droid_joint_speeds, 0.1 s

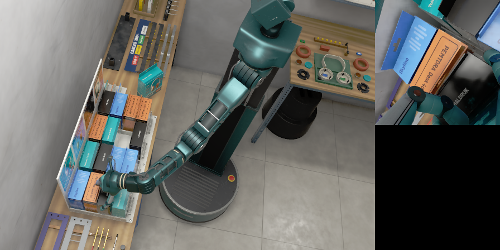R joints 19 42 53 -65 -60 -108, 617 -348 168, 13 -51 -85, -22 82 -53, 111, tips 0 28 101, 71 41 153, -71 41 153. Torso joints 796. Base. Camera 1040 0 1594, -52 -9 -85, -41 90 15

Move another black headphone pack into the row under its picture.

[0.00, -0.01, 0.02, 0.01, 0.00, -0.01, 0.25, 0.000, -0.011, -0.011, -0.005, -0.004, -0.010, -0.011, 0.006, -0.017, 0.000, 0.000, 0.000, 0.00]
